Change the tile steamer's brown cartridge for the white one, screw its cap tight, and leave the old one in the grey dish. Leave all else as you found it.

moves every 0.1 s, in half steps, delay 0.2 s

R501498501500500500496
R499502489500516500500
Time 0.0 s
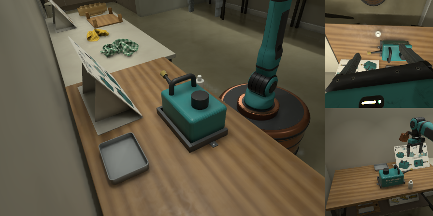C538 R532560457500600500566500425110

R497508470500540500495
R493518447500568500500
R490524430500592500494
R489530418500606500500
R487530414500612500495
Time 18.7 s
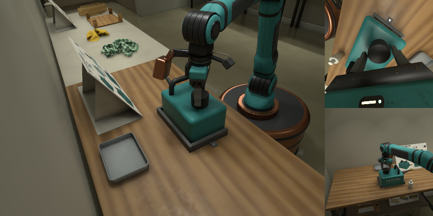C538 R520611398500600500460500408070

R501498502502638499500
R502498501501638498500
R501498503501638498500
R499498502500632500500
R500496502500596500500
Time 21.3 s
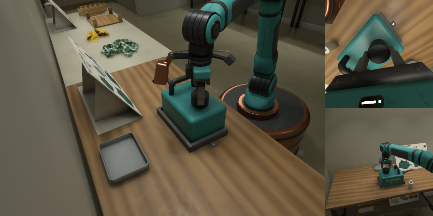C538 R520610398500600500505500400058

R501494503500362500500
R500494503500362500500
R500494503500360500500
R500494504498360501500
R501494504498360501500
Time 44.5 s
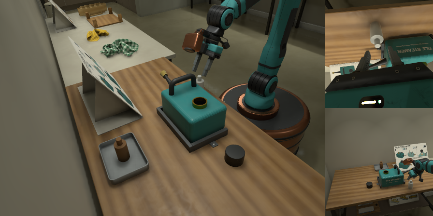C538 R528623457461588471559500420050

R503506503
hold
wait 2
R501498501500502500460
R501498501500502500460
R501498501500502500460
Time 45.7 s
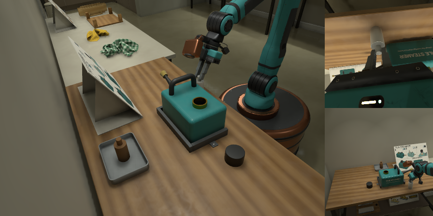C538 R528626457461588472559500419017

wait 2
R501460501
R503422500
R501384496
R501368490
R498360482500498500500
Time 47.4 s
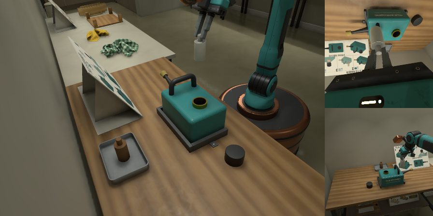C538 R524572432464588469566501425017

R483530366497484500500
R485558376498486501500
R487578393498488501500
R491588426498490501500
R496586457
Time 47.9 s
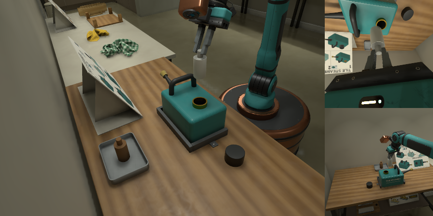C538 R520576404468588465574500433017

R499562484
R501534497
hold
hold
hold
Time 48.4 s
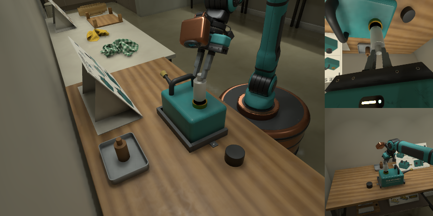C538 R519590397469587463576500435017

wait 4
R499496503
hold
hold
hold
R502498503
R504502502
R507506503502500499500
R506508501
R504510502
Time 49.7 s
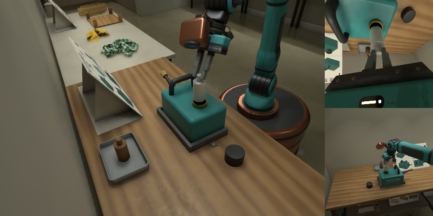C538 R519590397469588463576500435017

R501512502
R501512502
R501512502
R501510502
R501506502
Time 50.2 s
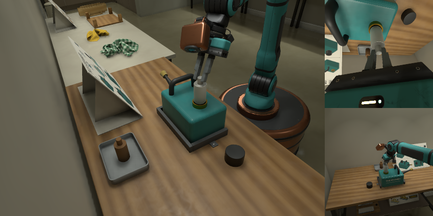C538 R520593397469588464576500435017

hold
hold
R502498503
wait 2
R501520502
R501542502
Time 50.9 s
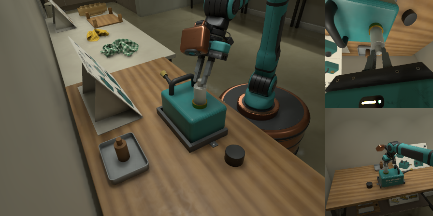C538 R520595397469588464576500435017

R501568502
R501578502
R501572502
R501558502
R502534503
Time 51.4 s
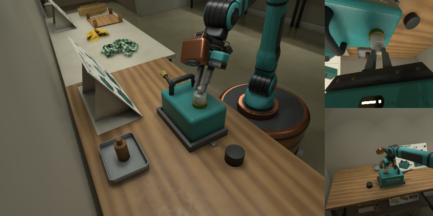C538 R520604397469588464576500435017

R502516503
hold
hold
hold
R501498502500500500500
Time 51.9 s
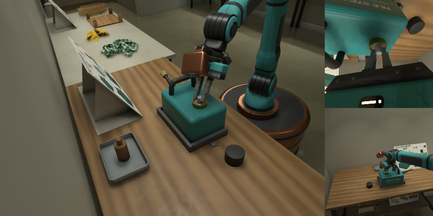C538 R520611397469588463576500435017

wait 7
R501498502500500500528
hold
hold
hold
hold
hold
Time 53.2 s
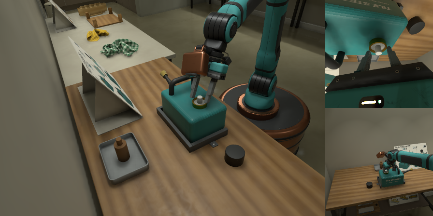C538 R520612397469588463576500435045

R501466502
R503438498502496499507
R512422485505484497500
R523434469510464494520
R538464447519438489500
R552492427526414486534
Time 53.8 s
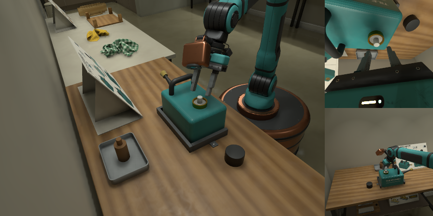C538 R521602395473589464581501441045

R561520415532396488500
R566542409535388491513
R565558411536386498500
R563570411536386504500
R558582413535388509500
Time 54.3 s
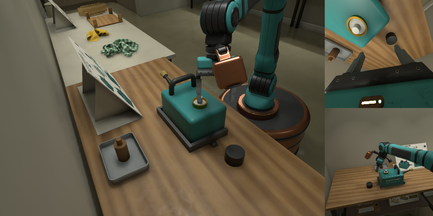C538 R531604380498596474600501498085

R553590418532394511500
R541590435525416512500
R528580456517442511500
R515554479508468506500
hold
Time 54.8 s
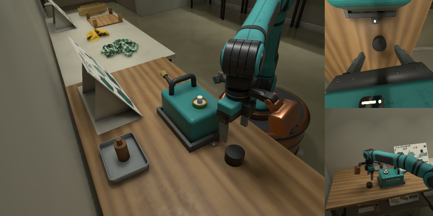C538 R541622364502600498576500565085

hold
R501500501
hold
hold
R501516501
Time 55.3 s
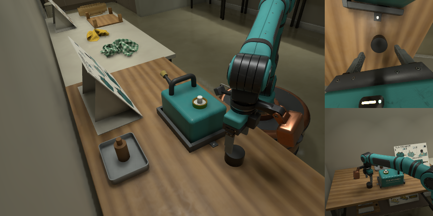C538 R543627361500600500569500572085

R501538501
R501558501
R501568501
R500562503
R500550503
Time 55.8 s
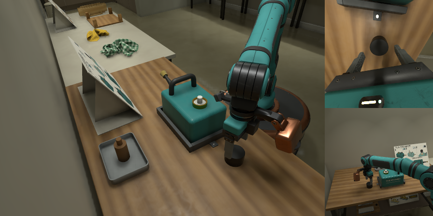C538 R543634361500600500569500572085

R500530503
hold
hold
hold
hold
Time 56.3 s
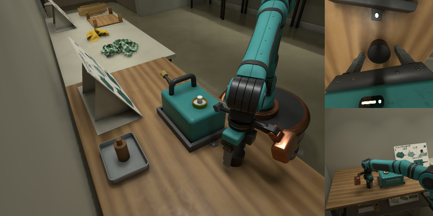C538 R543642361500600500569500572085

R500496503500498500460
R500496503500498500460
R500496503500500500460
R501498501500500500460
R501498501500500500490
R500496503500500500490
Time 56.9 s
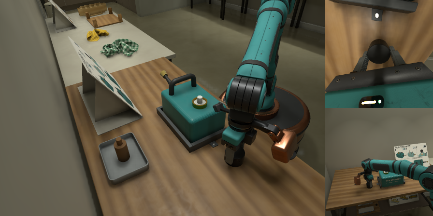C538 R543642361500600500569500573058

R500496503500500500490
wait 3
R498462504500498500500
R497428508500494500500
R489392521500482500500
R482378533500470500500
R470374551500452500500
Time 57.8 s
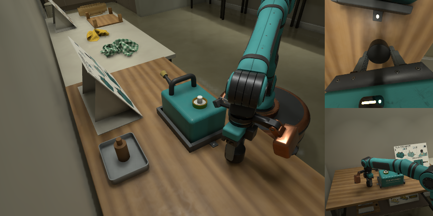C538 R542633362500600500566500575058

R462378564500438500500
R453388579500424500500
R447398589500416500500
R442410598500406500500
R438420603502402499500
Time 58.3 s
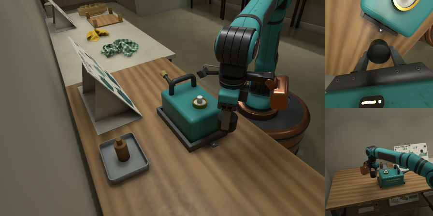C538 R536612373500600500533500594058

R436438606502398502500
R439458602502404502500
R454490580502424502500
R469514555502450501500
R484522528502474501500
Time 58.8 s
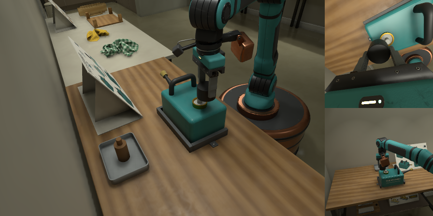C538 R523598393500600499465501594058

hold
R499504506500496500500
hold
R501498503
hold
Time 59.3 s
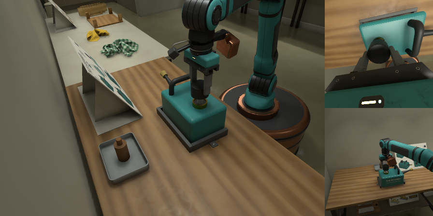C538 R520601398500600500450500587058

R502508501
R502528501
R502542501
R501546503
R502538504
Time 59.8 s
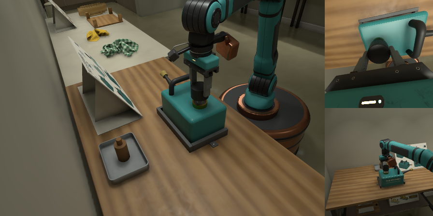C538 R520604398500600500450500587058

hold
hold
hold
hold
R501500503500544500500
R501500503500588500500
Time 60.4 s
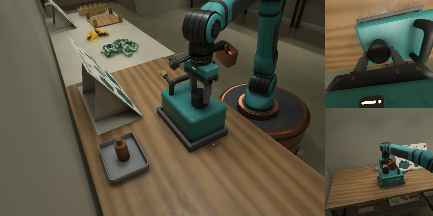C538 R521610398500600500450500587058

R501500503500624500500
R501500503500636500500
R502500502500640500500
R500500502500640500500
R500500502500640500500
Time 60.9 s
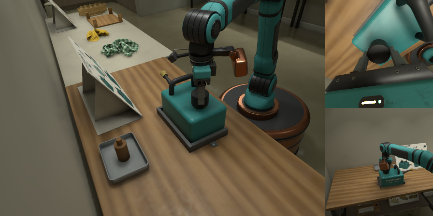C538 R521610398500600500525500597058

R501500502500640500500
R501500502500642500500
R500500503500642500500
R501500503500642500500
R501500503500640500500
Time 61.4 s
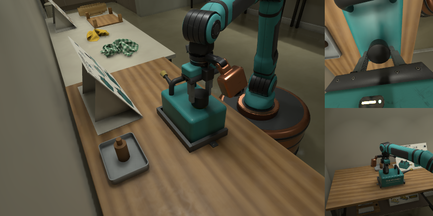C538 R520610398500600500595500532058

R502500502500640500500
R502500502500640500500
R501500502500642500500
R501500502500642500500
R501500502500642500500
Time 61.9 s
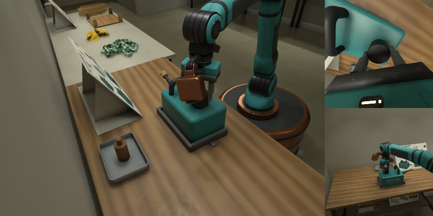C538 R520610398500600500584500446058

R502500501500640500500
R501500503500640500500
R501500503500640500500
R502500502500642500500
R502500502500642500500
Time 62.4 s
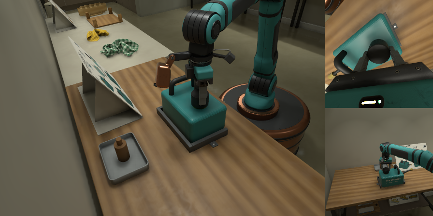C538 R520610398500600500500500400058

R502500501500642500500
R501500502500640500500
R501500502500640500500
R502500501500640500500
R502500501500640500500
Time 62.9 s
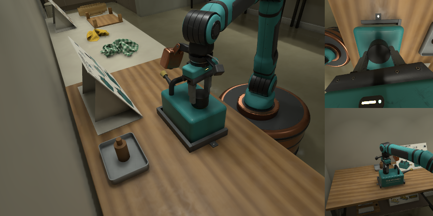C538 R520610398500600500416500446058

R501500502500634500500
R502500502500598500500
hold
hold
R501500502
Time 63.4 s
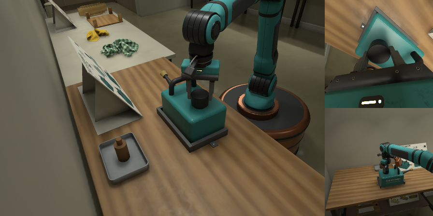C538 R520611398500600500405500530058

hold
hold
R501498502500500500500
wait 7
R501498502500498500512
R501498502500490500500
R501498502500454500500
R501498502500412500500
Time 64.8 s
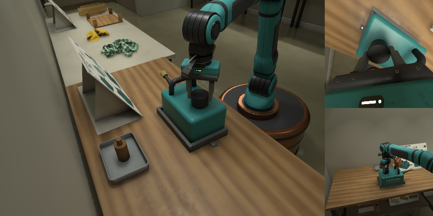C538 R520611398500600500406500534061

R501498502500380500500
R502498502498366500500
R502498502498362500500
R501496502500362502500
R501496503499362502500
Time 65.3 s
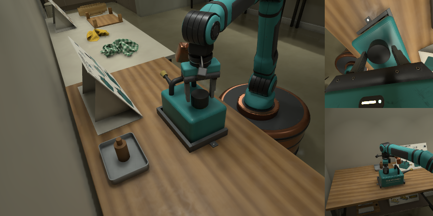C538 R520611398501600500406501467070

R502496501499362502500
R501498501500360500500
R501498502500360500500
R501498502500360500500
R500496502498362500500
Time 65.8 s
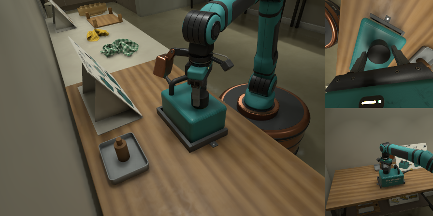C538 R521611398500600500467500406070

R500496502498362500500
R501498502498362499500
R501498503498360499500
R500498503500360500500
R500496503500362500500
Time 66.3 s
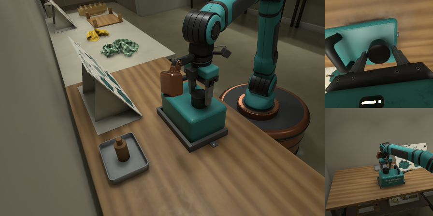C538 R520611398500600500569500427070

R501498502500362500500
R501498502499362498500
R502498502500360498500
R502496502500360500500
R501496502498362499500
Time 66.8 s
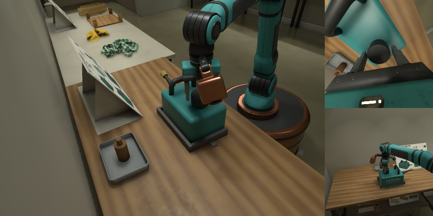C538 R520611398500600500600500508070

R501496503500362500500
R500498503500362500500
R501498502500360500500
R501498502500360500500
R501498502500362500500
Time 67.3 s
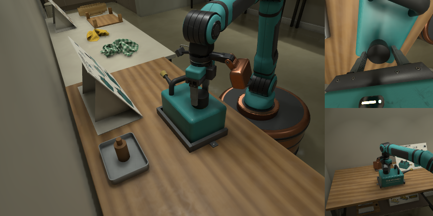C538 R521611398500600500548500588070

R500498502502370500500
R500498502502406500500
R501496502502448501500
R502496501500480500500
R502496501500494500476
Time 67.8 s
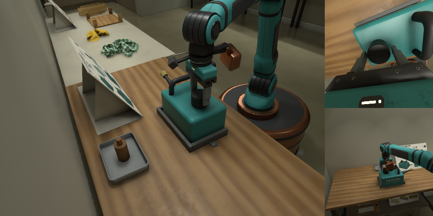C538 R520611398500600500454500589070

hold
hold
hold
R501498503500508500500
R501500503500546500500
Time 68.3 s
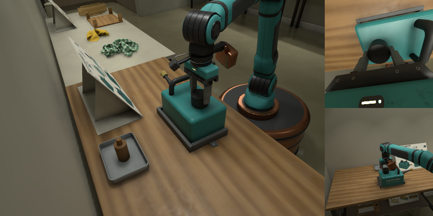C538 R521611398500600500450500587058

R501500503500588500500
R501500503500620500500
R499500502500634500500
R500500502500638500500
R500500502500640500500
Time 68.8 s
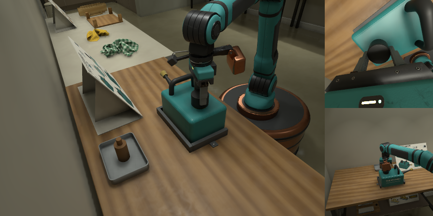C538 R521611398500600500505500600058

R500500502500640500500
R501500502500640500500
R500500503500640500500
R500500503500640500500
R501500503500640500500
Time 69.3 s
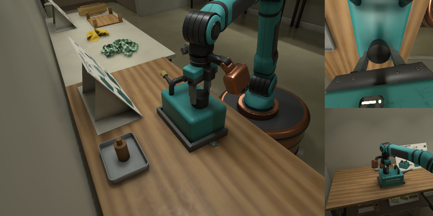C538 R520611398500600500587500550058

R501500503500640500500
R502500502500638500500
R502500504500638500500
R501500504500640500500
R502500504500640500500
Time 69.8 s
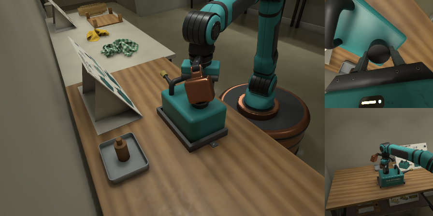C538 R520611398500600500593500463058

R503500503500640500500
R503500503500640500500
R501500503500640500500
R501500502500640500500
R502500502500638500500
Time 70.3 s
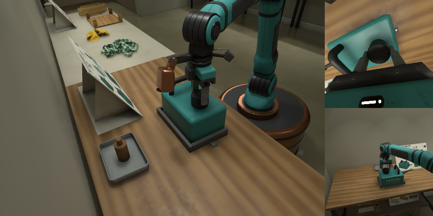C538 R520611398500600500519500402058

R502500502500638500500
R503500501500640500500
R501500502500640500500
R501500502500640500500
R502500501500640500500
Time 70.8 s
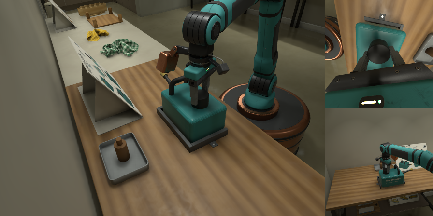C538 R520611398500600500421500438058

R502500501500640500500
R502500501500632500500
R502500502500594500500
R500500502500552500500
hold
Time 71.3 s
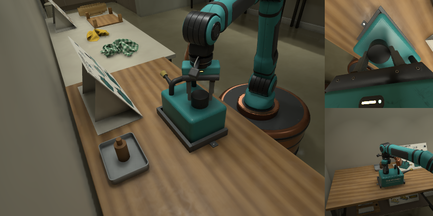C538 R520611398500600500402500521058

R501500502
hold
hold
R501500502500498500512
R501498502500488500500
R501498502500452500500
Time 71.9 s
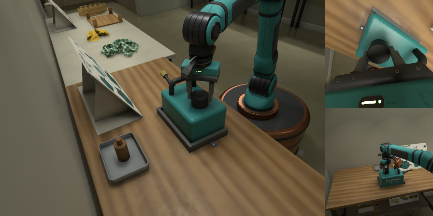C538 R520611398500600500406500535058

R501496502500410500500
R502496501500378500500
R502496502500366500500
R502496502498362500500
R501498502498362500500
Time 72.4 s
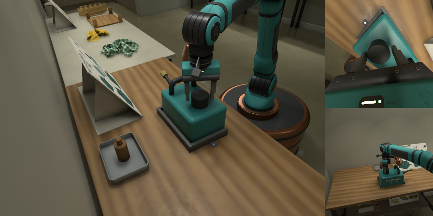C538 R520611398500600500400500496070

R501498503499360502500
R500498503499360502500
R501496501499360501500
R501496502500362500500
R501498502500362500500
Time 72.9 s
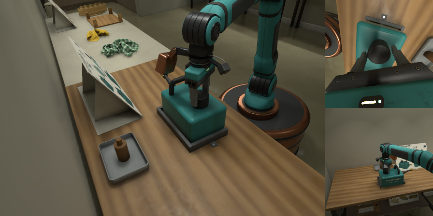C538 R521611398500600500449500414070

R500498502498362500500
R500498502498362500500
R501496502498362499500
R501496503500360500500
R502498501500360500500
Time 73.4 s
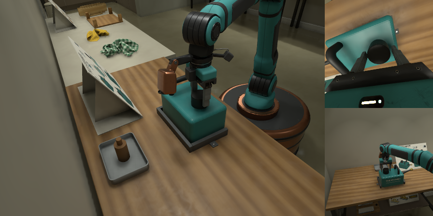C538 R520611398500600500544500410070

R501498502500360500500
R501498502499362498500
R501498502499362498500
R500496502498362500500
R500498502498362500500
